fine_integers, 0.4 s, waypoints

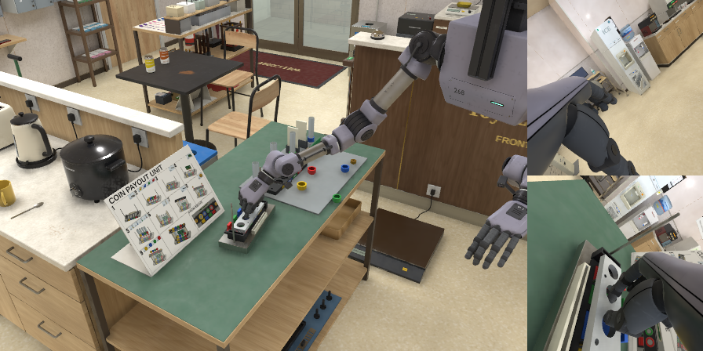R 583 -507 70, 19 -27 -94, 96 26 12, 2, tips 15 34 124, 21 58 125, 5 45 62, -12 43 55, -28 40 50. L 470 294 367, 34 -3 -94, -94 -3 -33, 96, tips 15 12 123, 26 -105 124, 5 -106 125, -16 -106 122, -40 -102 103. Base. Camera 1367 646 1116, -51 -68 -53, -79 61 -3
58327,-50712,6985,17377,22163,-1339,237,1467,3442,12401,2142,5815,12523,500,4544,6234,-1176,4258,5537,-2777,4022,5030,47019,29353,36689,-20722,20308,-3934,9600,1502,1198,12309,2592,-10543,12443,500,-10620,12530,-1612,-10633,12168,-3972,-10202,10318,0,0,0

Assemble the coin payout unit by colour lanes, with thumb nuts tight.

58308,-50686,6224,17380,22158,-1333,0,1958,5177,11792,1995,4004,11709,500,4546,6227,-1165,4263,5530,-2756,4030,5024,47043,29348,36702,-20720,20307,-3937,9600,1500,1194,12310,2592,-10540,12445,500,-10616,12531,-1612,-10633,12168,-3972,-10201,10319,-25,-5,-3
